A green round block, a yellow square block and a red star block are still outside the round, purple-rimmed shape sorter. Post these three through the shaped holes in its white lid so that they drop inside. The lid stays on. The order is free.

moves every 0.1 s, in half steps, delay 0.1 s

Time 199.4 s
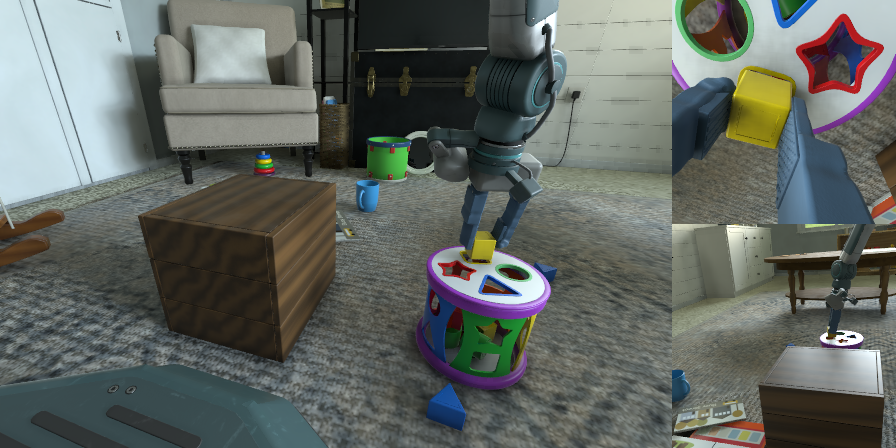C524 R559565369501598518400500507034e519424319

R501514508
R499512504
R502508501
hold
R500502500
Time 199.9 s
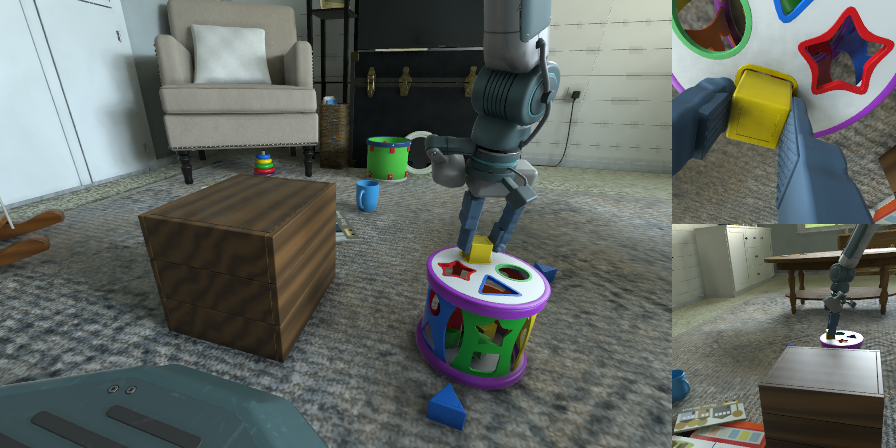C524 R559567370501598518400500507034e517429317

hold
hold
R500508500
R500512500500500500525
R498510499
R500504500
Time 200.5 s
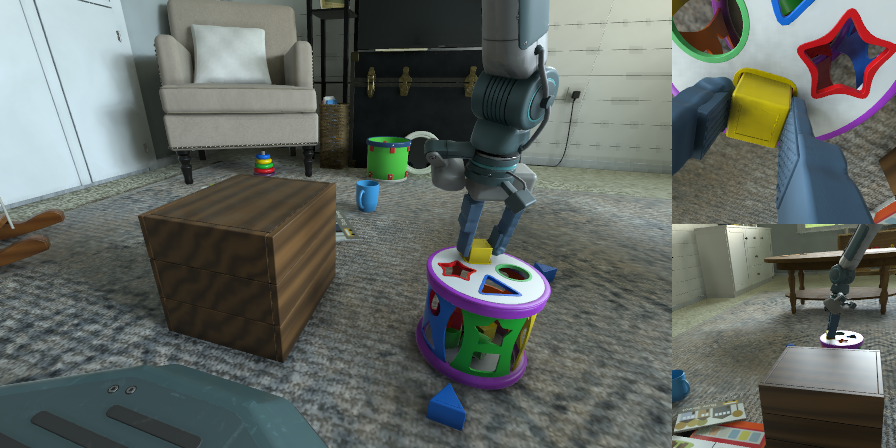C524 R559569370501598518400500507053e516432316

hold
hold
hold
R502482501
R501460498
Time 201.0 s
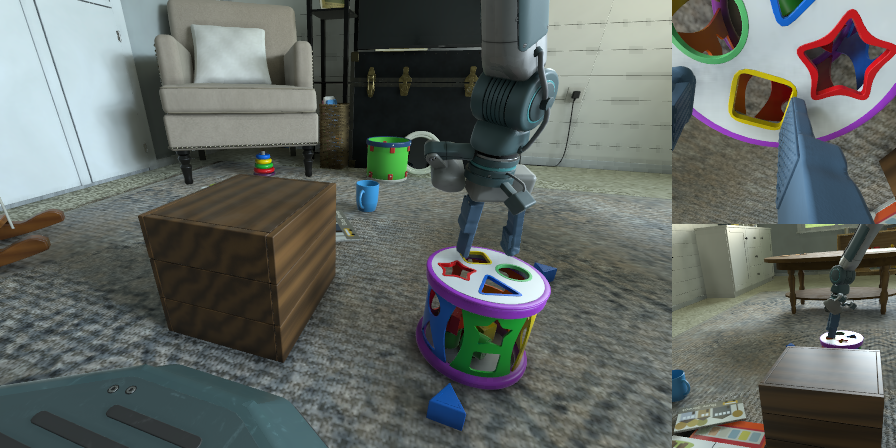C524 R559568370501598518400500507060e517430317

R501434498
R498422496
R500414497
R498420496
R497436497
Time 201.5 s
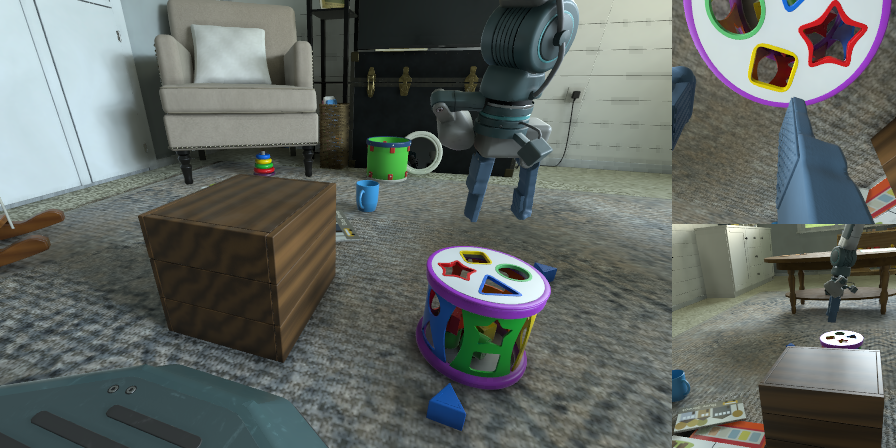C524 R559548369502598518400500508060e525402325

R497456497
R498478499
R500492500
hold
R498500499
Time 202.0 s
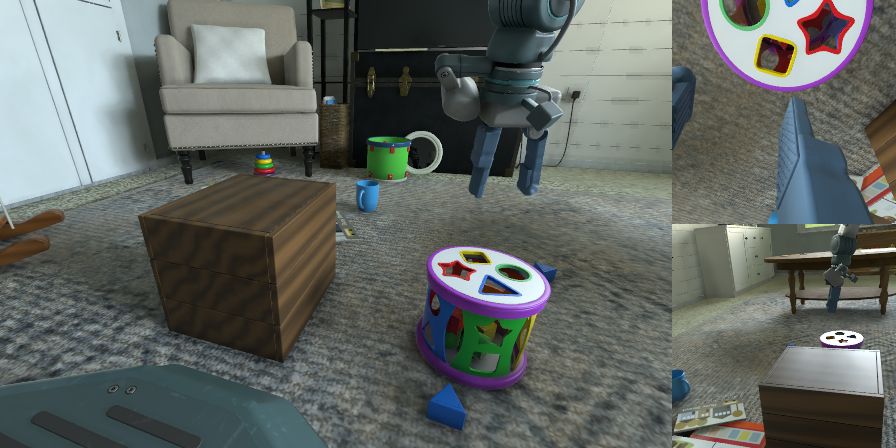C524 R559542369501598518400500507060e526395326

hold
hold
hold
hold
hold
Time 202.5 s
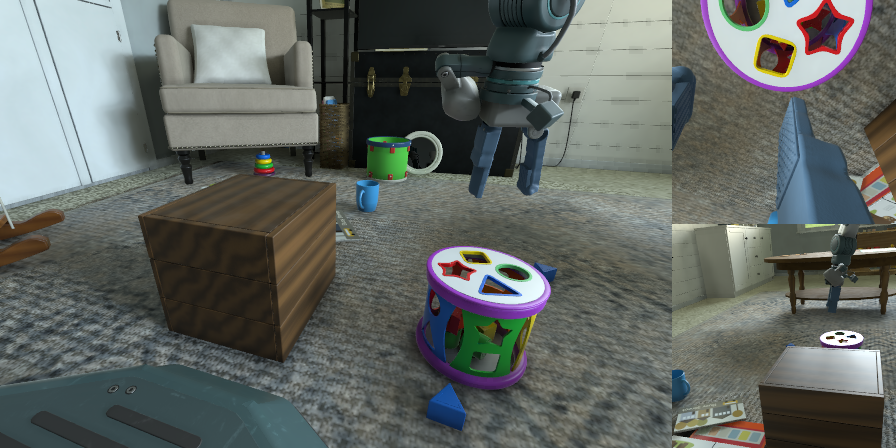C524 R559541369501598518400500507060e526395326

hold
hold
hold
hold
hold
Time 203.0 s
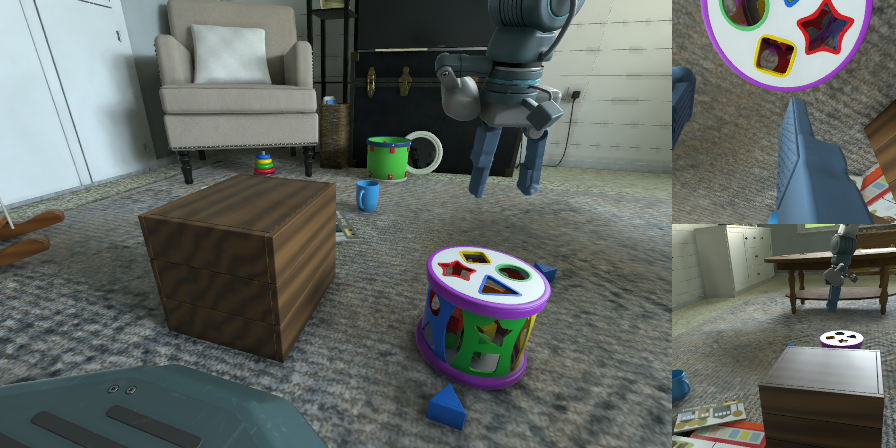C524 R559541369501598518400500507060e526395326

done
